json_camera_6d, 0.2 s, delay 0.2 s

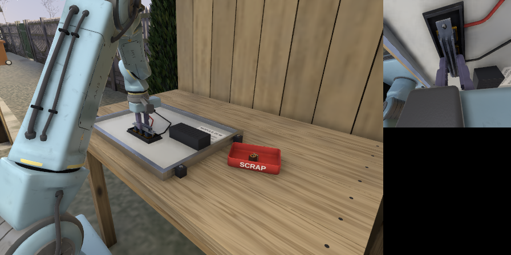R -175 -7 772, 0 92 40, 71 -28 64, 17. Camera 344, 0 -92 -40
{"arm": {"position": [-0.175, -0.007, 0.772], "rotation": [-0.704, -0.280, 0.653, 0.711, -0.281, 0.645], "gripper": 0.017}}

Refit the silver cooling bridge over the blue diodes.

{"arm": {"position": [-0.175, -0.007, 0.772], "rotation": [-0.703, -0.280, 0.653, 0.711, -0.281, 0.645], "gripper": 0.027}}
